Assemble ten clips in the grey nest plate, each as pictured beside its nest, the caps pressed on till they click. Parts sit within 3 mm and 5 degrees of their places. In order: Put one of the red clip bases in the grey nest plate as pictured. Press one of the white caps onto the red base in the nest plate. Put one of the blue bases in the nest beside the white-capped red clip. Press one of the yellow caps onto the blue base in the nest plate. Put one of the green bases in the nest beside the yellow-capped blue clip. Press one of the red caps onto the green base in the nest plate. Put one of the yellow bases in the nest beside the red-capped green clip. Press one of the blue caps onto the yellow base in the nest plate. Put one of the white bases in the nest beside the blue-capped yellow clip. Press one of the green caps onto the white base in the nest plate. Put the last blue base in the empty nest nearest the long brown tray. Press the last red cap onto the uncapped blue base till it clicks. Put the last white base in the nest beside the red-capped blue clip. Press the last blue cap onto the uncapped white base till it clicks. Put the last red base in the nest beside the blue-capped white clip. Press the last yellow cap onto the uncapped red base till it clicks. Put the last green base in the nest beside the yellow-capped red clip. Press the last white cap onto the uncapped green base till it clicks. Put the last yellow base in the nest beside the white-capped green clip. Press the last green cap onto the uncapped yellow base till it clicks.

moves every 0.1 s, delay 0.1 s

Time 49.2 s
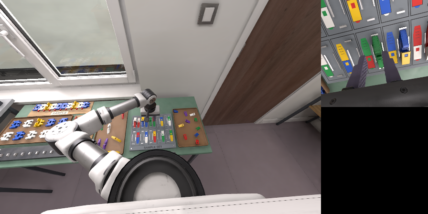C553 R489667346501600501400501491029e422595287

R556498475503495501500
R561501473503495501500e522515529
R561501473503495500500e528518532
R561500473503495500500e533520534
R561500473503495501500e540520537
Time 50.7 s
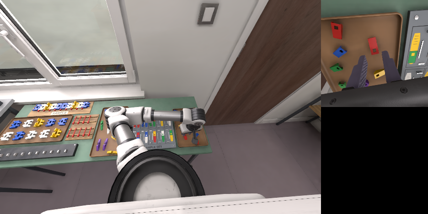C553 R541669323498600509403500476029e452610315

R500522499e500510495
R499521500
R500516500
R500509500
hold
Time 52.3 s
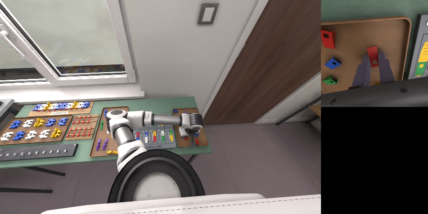C553 R541676322498600510403500476016e452612314

R493474503500489500500e494497498
R484478509499476499500e487504489
R473487515499460499500e481503484
R466494519499449499500e477497483
R463498520499445499500e477500480
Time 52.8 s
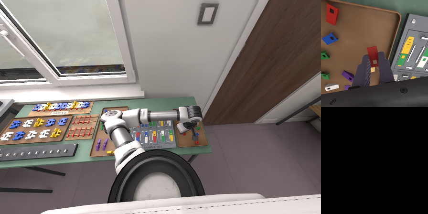C553 R533667326495600507421500439016e446611309

R462500520499445498500e476494481
R463501520500445498500
R462500520500445498500
R463500519500445498500e481503476
R463500519501445498500e482498478
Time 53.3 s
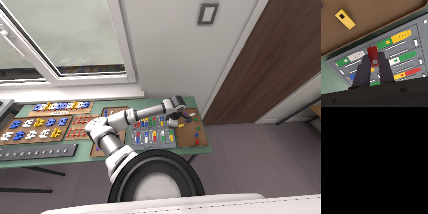C553 R514666336495600499505500400016e435612297

R463499521502445499500e486503478
R463500520502445499500e490513476
R463500520502445499500e494516477
R463502519502445499500e491505481
R463503520503445499500e491499485
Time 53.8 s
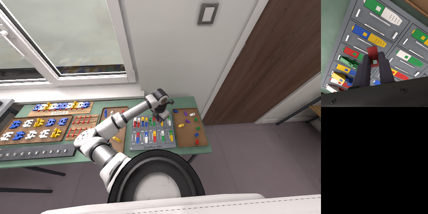C553 R496666347499600498585500448016e430616286

R468506517503453500500
R478509512502466500500
R488508506501481500500
R495505503500492500500
hold
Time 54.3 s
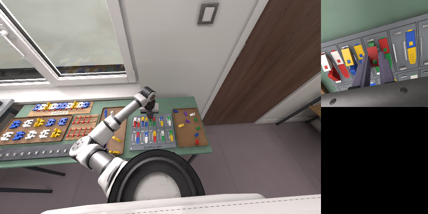C553 R484670353500600501600500507016e428617282

hold
hold
R501504499
R501508499500500499500
R500510500
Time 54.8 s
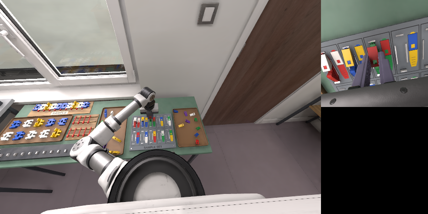C553 R484671353500600500600500507016e429618282

R500509501
hold
R500502500
hold
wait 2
R500505499
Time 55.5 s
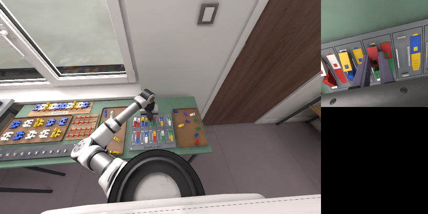C553 R484674353501600500600499508016e429619281

R500511499
R500513500
R500515500
R500516500
R500514500
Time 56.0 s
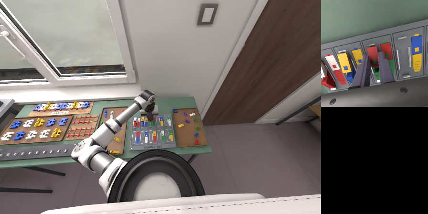C553 R484675354501600501600499507016e429620282

R500506500
R500498500
R500496500
hold
hold
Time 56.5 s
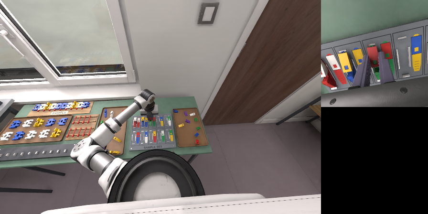C553 R484674353501600500600499508016e429619282

R500499500
hold
hold
hold
R500504500
R500507500
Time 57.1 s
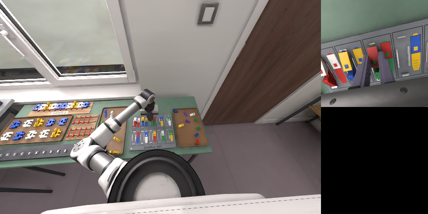C553 R484674353501600500600499508016e429619281

hold
hold
R500502500500500500510
R500502500500500500507
hold
hold
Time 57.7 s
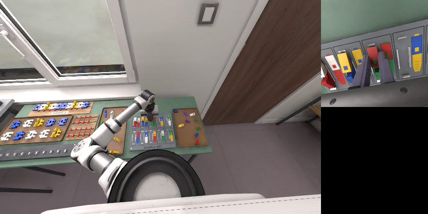C553 R484675353501600500600499508023e429619281

R499499501
R500490500
R499481500e498496501
R493477495500496500500
R483479489500491500500
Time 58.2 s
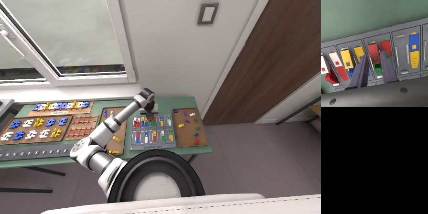C553 R483669352501600500600499509023e428618281

R467487478500481500500
R453495469500474500500e481496452
R445500464499469500500e479491443
R443501463499469500500
R444501463500469500500
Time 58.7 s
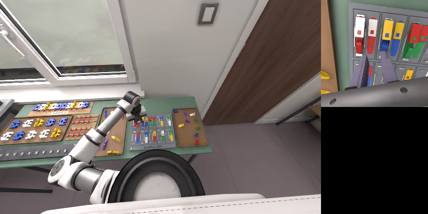C553 R461666338501600500586499551023e420615258

R444501462500469501500
R444500462499469501500
R446500464499470500500
R459501473499477500500e506503465
R474503483500485500500
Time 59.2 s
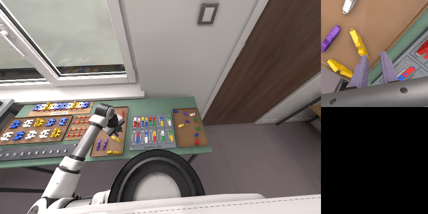C553 R434667320501600500550499586023e421616231

R488503493500493501500
hold
R500500500
hold
hold
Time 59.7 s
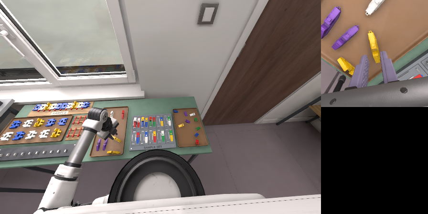C553 R431667318500600500545500589023e421617229

R500508500
R500517500
R501522500
R501521499
R500515500
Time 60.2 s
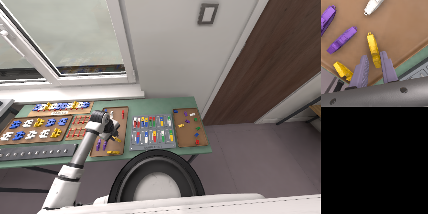C553 R432675318500600500545500589023e423619228

R500509500
R500504500
hold
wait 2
R500499500500500499477
hold
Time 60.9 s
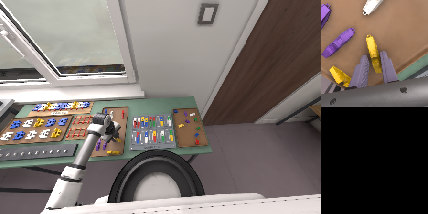C553 R432677318500600500545500589023e423620228

R500500500
hold
hold
hold
R500495500
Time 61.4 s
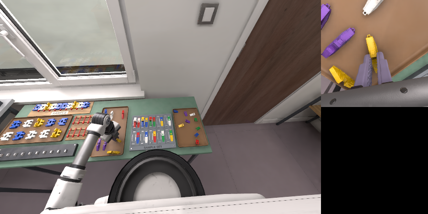C553 R432677318501600500545499589011e423620228

R500486500
R504477503500502500500
R511473506500505500500e494493510
R526479512500511500500e494495519
R542489520500518500500e495499531
